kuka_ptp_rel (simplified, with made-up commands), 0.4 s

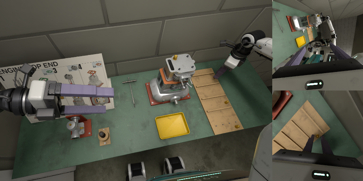R joints 95 44 -115 61 -76 74 -30, 569 -396 45, 0 0 -100, 68 -73 0, 32. L joints 106 87 -97 112 -21 70 -162, 360 201 334, 0 -94 -34, 1 -34 94, 110. Torso joints 329. Base. Camera 204 136 708, 44 -7 -90, -14 -99 1

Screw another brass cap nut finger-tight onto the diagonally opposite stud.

R: PTP_REL {A1 -2.27, A2 -0.47, A3 0.02, A4 -0.70, A5 -0.44, A6 -2.30, A7 -0.27}
L: PTP_REL {A1 0.02, A2 0.09, A3 0.01, A4 0.07, A5 0.00, A6 0.01, A7 0.00}
